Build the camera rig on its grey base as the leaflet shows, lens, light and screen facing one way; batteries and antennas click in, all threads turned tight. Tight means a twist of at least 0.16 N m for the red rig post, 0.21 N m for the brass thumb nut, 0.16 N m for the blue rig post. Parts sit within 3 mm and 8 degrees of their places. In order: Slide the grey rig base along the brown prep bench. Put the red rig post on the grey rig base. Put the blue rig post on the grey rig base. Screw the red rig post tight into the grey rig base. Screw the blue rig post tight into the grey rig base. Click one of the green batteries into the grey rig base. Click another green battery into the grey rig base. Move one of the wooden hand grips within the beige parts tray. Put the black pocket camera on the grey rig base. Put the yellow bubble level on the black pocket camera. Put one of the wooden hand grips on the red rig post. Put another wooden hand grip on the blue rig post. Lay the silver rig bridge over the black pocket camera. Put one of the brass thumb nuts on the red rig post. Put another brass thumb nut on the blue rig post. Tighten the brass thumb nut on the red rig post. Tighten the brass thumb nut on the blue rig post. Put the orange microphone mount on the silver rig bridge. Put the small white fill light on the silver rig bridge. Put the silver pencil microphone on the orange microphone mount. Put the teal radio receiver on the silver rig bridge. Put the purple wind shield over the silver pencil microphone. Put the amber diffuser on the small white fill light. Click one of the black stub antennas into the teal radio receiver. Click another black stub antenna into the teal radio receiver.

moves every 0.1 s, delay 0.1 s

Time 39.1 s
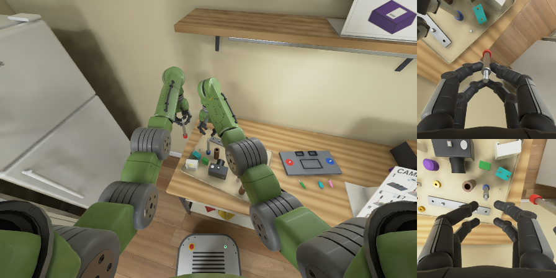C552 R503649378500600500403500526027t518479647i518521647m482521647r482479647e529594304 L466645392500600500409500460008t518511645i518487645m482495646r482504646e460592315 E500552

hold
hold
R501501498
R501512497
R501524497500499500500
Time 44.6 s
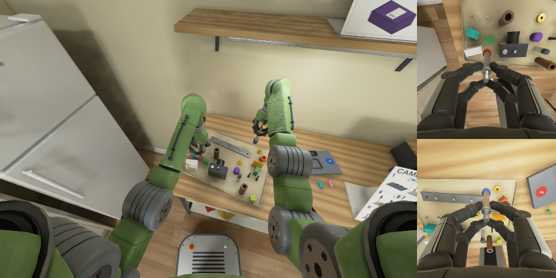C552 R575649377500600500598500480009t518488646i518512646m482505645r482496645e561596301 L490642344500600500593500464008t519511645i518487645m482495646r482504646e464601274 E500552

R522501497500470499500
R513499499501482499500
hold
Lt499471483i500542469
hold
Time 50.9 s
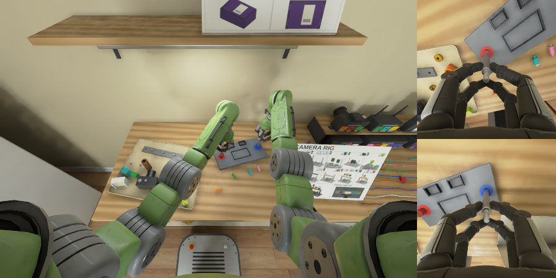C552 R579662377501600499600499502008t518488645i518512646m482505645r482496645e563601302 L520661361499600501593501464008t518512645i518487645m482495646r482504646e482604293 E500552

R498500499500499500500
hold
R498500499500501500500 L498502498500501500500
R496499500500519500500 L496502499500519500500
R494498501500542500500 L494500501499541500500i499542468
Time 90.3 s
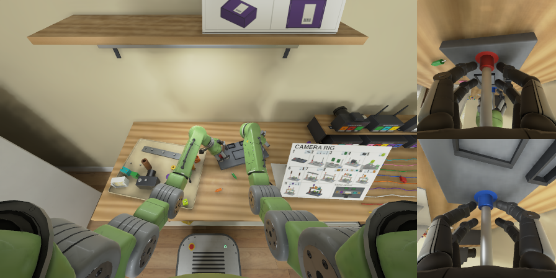C552 R583684383550581531448500585034t518475646i518525646m482524646r482475646e551636286 L526684364558581509485500599033t519525647i518476646m482476647r482524647e466633285 E500552

R500499498t500505500i500495500m500495500r500505500 L499500499t500494500i500505500m500506500r500494500
R500500498t500510500i500490500m500489500r500510500 L499501499t500489500i500510500m500511500r500489500
Rt500511500i500489500m500489500r500511500 Lt500488500i500511500m500512500r500488500
Lt500497500i500505500m500505500r500495500
Rt500511495i500483493m500486494r500514494 Lt500488494i500518493m500515493r500485493
Rt500523487i500466481m500472483r500528483 Lt500475486i500534480m500529481r500471481
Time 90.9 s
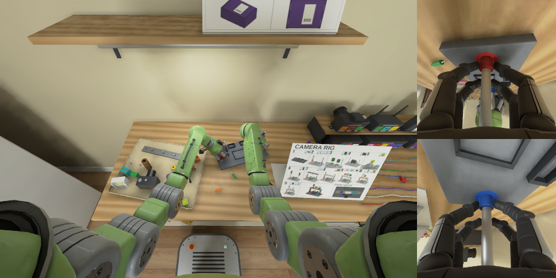C552 R583684383550581531448500585022t518482647i518520648m482512646r482488645e552636286 L526684365558581509485500599022t519519648i518481647m482488646r482512646e466633285 E500552

Rt500532480i500455469m500463473r500537473 Lt500466480i500544470m500538472r500462472
R500499499500502500500m500471478r500529479 L500499498500501500500m500530478r500470478
R500499498500510500500t500534481i500455470m500469479r500531479 L499498498500509500500t500466480i500545471m500531478r500469479
R500498498500518500500m500470479r500530480 L499497498500518500500t499468483i500541476m500528483r500473483
R499498498500522500500 L499498498500523500500t499466480i500544471m500531478r500470479
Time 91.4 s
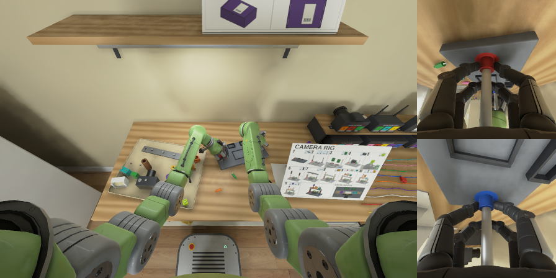C552 R584684382555581521464500593019t517483646i518517646m482504641r482495641e551634290 L526684364559581498503500600019t520517646i518482646m482495641r482505641e467631289 E500552

R498498498500523500500 L499498497500524500500t499466481m500531478
R497498497500524500500 L499498497500523500500t499467481i500546469r500469478
R497498497500523500500 L499498497501522500500i500546470
R496498497500514500500t502534481i500457473r500530479 L499498497501514500500
hold
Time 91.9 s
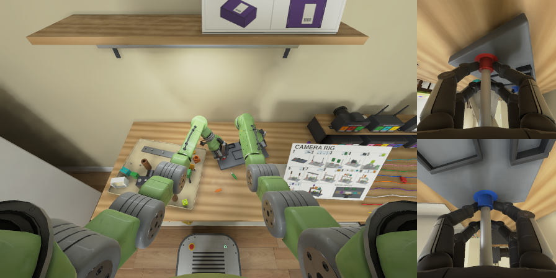C552 R584684381559580502496500600019t516482646i518516645m482504641r482495641e549624302 L525685363555581480535500594018t520515645i518481647m482495641r482505641e470621301 E500552

Lt498469483i501546469
L501497496500501500500
R497498498
hold
Rt502527486i499466482m500476485r500524485 Lt499476488i501537479m500525484r500476485
R497497498501501501500t501510497i500487496m500491496r500509496 Lt500491497i500514495m500509496r500491496
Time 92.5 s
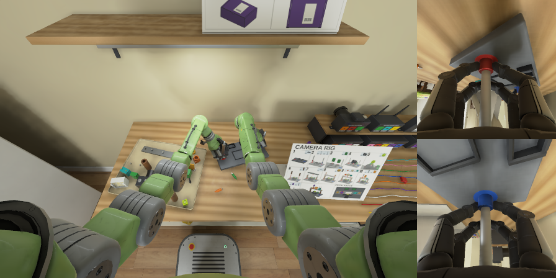C552 R584684381559580502496501600019t517482646i518516645m482504641r482495641e549624302 L525685363554581479536500593018t519516645i518482646m482495641r482505641e470620301 E500552

Rt500499500i500500501m500500501r500500501 L501496497t500501500i500499500m500500501r500500501
Ri500501500m500501500r500499500 L501496497t500501500i500499500m500499500r500501500
Rt500499499i500501499m500501499r500499499 Lt500501499i500499499m500499499r500501499
Rt500499499i500501499m500501499r500499499 Lt500501499i500499499m500499499r500501499
Rt500495500i500505500m500507501r500493501 Lt499504500i500495500m500493501r500507501
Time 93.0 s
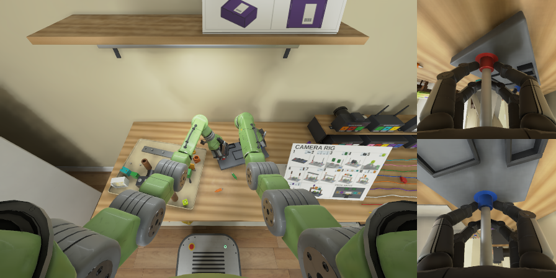C552 R584684381559581502497500600025t517479647i518519646m482507642r482493642e549623303 L525684363554581479536500593025t520520646i518479647m482493642r482507642e470620302 E500552

Rt501495500i500506500m500512503r500488503 L500499498t499506501i500495500m500487503r500512503
R500499499500497500500t501497500i500505501m500514504r500487504 L500499499500496500500t499507501i500497500m500486503r500513503
R499499499500480500500t501500500i500502500m500511503r500489503 L499499500500480500500t499503501m500489503r500511503
R499498499500464500500i500500501m500507502r500493502 L499499500500464500500t500499500r500507502
R499497497500472499500m500504501 L499497497500471499500t500498500m500496501
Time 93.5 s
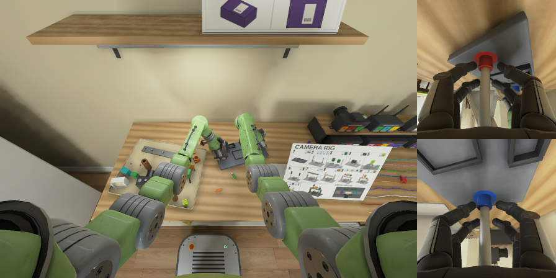C552 R583684381556581517470500595034t518475646i518525646m482522646r482478646e550631292 L526684363558581495509500600035t518526646i518475647m482478646r482522646e468628291 E500552

R500496498501489499500 Lr500502501
R500499500
hold
L499501501500500500500
R499499499500500500500
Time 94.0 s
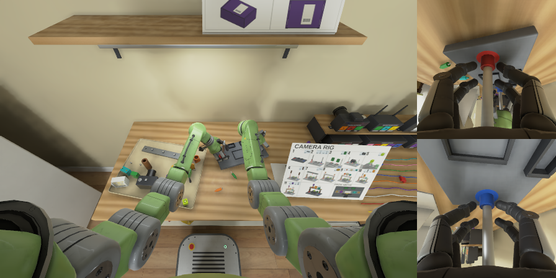C552 R583684382554581523460500592033t518475647i518524647m482524646r482476646e551634290 L526684364559581501499500600033t519525646i518475647m482476646r482524647e467630289 E500552

Rt500505500i500494499m500495500r500504500 L499499498t500496500i500505500m500504500r500495500
R499499498t500510500i500489499m500490500r500510500 L499500498t500490500i500510500m500510500r500489500
R498501500t500512500i500488500m500488500r500511500 L499501500t500489500i500512500m500511500r500488500
Rt500506500i500496500m500495500r500505500 Li500508500r500496500
Rt500512494i500485493m500487493r500512494 L499500500t500491495i500517492m500513494r500487493
